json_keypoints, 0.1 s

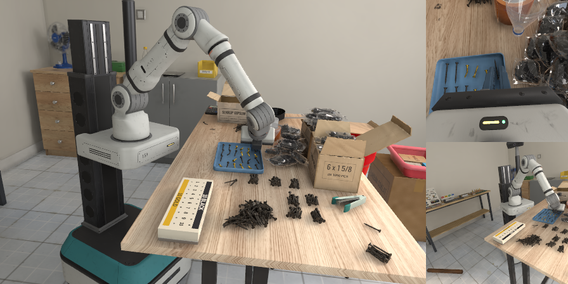R 550 137 20, -30 64 -71, 91 42 0, 9. Base. Camera 969 -876 412, -48 81 -33, 85 52 4
{"arm": {"points": [585.9, 60.5, 104.4, 537.1, 131.3, 19.5, 563.4, 143.6, 19.6]}, "base": [0.0, 0.0, 0.000]}

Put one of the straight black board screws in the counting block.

{"arm": {"points": [586.1, 60.6, 104.2, 541.3, 133.3, 19.3, 559.4, 141.7, 19.3]}, "base": [-0.2, 0.0, 0.000]}
